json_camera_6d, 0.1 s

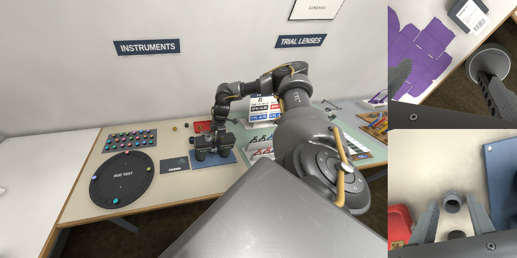R 134 50 777, 0 72 69, 17 68 -71, 40. L -613 251 15, 0 72 70, 78 -44 45, 110. Base. Head -39 44. Camera 1460, 0 -72 -70
{"right": {"position": [0.134, 0.050, 0.777], "rotation": [0.985, -0.118, 0.128, 0.174, 0.684, -0.708], "gripper": 0.040}, "left": {"position": [-0.613, 0.251, 0.015], "rotation": [-0.628, -0.541, 0.559, 0.778, -0.437, 0.451], "gripper": 0.110}, "base": [0.000, 0.000, 0.000], "head": [-0.679, 0.769]}

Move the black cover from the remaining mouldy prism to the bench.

{"right": {"position": [0.134, 0.043, 0.770], "rotation": [0.984, -0.119, 0.129, 0.175, 0.684, -0.708], "gripper": 0.040}, "left": {"position": [-0.613, 0.251, 0.015], "rotation": [-0.628, -0.541, 0.559, 0.778, -0.437, 0.451], "gripper": 0.110}, "base": [0.000, 0.000, 0.000], "head": [-0.678, 0.769]}
